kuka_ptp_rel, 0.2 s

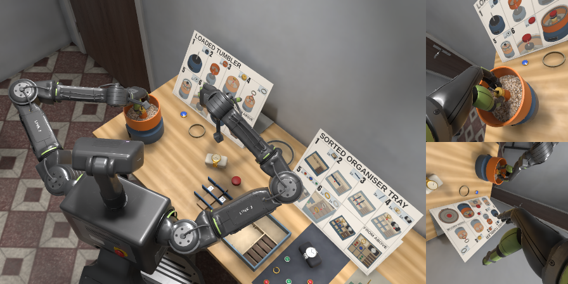R joints 114 43 -73 109 88 -74 -46, 497 -112 359, 82 -17 -55, -1 95 -31, 96, tips 15 -12 123, 21 106 124, 4 106 125, -13 107 122, -28 104 102. L joints 125 55 -119 123 67 -68 78, 477 223 143, 4 1 -100, -99 -10 -4, 21, tips 16 -30 124, 24 -66 125, 6 -66 126, -10 -40 61, -21 -39 55. Torso joints 318. Base. Camera -410 -534 1522, 51 26 -82, 44 -90 -1

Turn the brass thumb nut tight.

R: PTP_REL {A1 -0.02, A2 0.03, A3 -0.01, A4 0.06, A5 -0.02, A6 0.02, A7 0.04}
L: PTP_REL {A1 -0.14, A2 5.28, A3 -0.12, A4 -2.07, A5 7.39, A6 10.91, A7 -24.90}
L: GRIP(6.0)
L: SET_ring({ring_x 0.1, ring_y -0.4, ring_z -1.6})
L: SET_little({little_x -0.1, little_y -0.5, little_z -1.0})
